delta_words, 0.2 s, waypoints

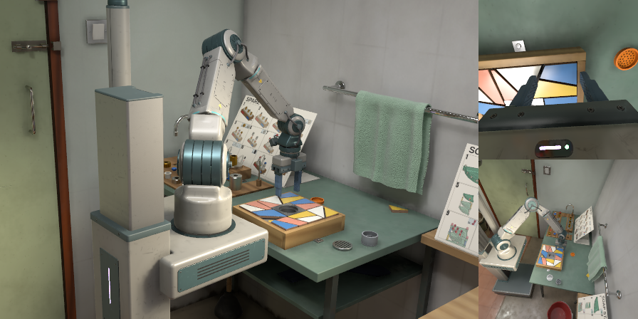R 180 641 1755, 1 100 -1, 79 0 62, 71. Base. Camera 717, 1 29 96, 100 -3 0

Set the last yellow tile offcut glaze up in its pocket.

R right 33 up 6 tipnear 2 ccw 9 tipright 2 B500500500
